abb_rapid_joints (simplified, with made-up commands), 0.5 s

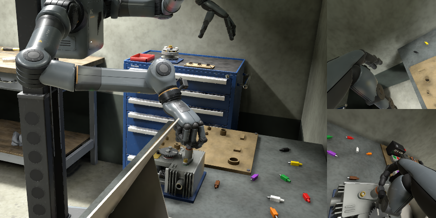R joints -3 66 -10 108 25 -70 74, 529 -509 110, 5 -2 -100, 70 -72 4, 1, tips 17 33 107, 25 58 109, 6 44 64, -13 42 57. L joints 80 39 -57 104 55 -95 74, 606 -12 363, 0 0 -100, -100 0 0, 96, tips 17 13 122, 29 -106 123, 6 -107 125, -18 -107 121. Torso joints 745. Base. Camera 523 -1417 522, -7 95 -32, 99 9 4
T_ROB_R: MoveAbsJ [-3.2,65.5,-10.1,107.6,25.3,-69.9,73.8], v10, fine, tool0;
T_ROB_R: g_MoveTo 1.4;
T_ROB_R: Set_thumb [16.9,33.3,106.9];
T_ROB_R: Set_index [25.0,58.3,109.1];
T_ROB_R: Set_middle [5.6,44.0,64.5];
T_ROB_R: Set_ring [-13.4,41.7,57.2];
T_ROB_L: MoveAbsJ [80.5,39.1,-56.9,103.6,54.7,-95.0,73.6], v10, fine, tool0;
T_ROB_L: g_MoveTo 96.0;
T_ROB_L: Set_thumb [16.9,12.6,122.0];
T_ROB_L: Set_index [29.1,-106.0,123.5];
T_ROB_L: Set_middle [5.6,-106.9,124.6];
T_ROB_L: Set_ring [-18.0,-107.0,121.0];
Set_torso [745.4];
Set_base [0.0,0.0,0.0];

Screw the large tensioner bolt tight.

T_ROB_R: MoveAbsJ [-2.2,64.9,-10.4,107.4,24.4,-72.1,75.0], v10, fine, tool0;
T_ROB_R: g_MoveTo 5.9;
T_ROB_R: Set_thumb [16.4,30.0,107.1];
T_ROB_R: Set_index [25.0,61.5,108.9];
T_ROB_R: Set_middle [5.6,44.1,65.4];
T_ROB_R: Set_ring [-13.5,41.7,57.8];
